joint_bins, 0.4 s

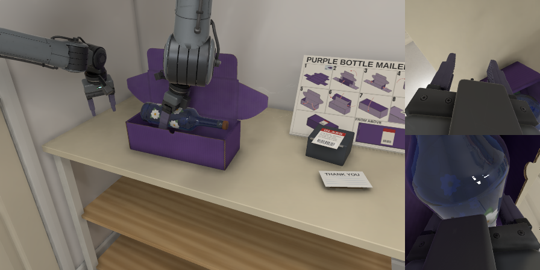R joints -12 -3 -23 85 -30 -66 138, 283 33 103, -2 34 -94, -100 -4 0, 78. L joints -36 17 -19 113 30 -65 49, 225 273 132, 18 18 -97, 79 -61 3, 60. Torso joints 763. Base. Camera -533 -510 567, 78 40 -47, 44 -90 -3

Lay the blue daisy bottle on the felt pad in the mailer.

141 129 121 89 145 157 116 185 128 128 128 128 128 128 128 163 128 128 128 128
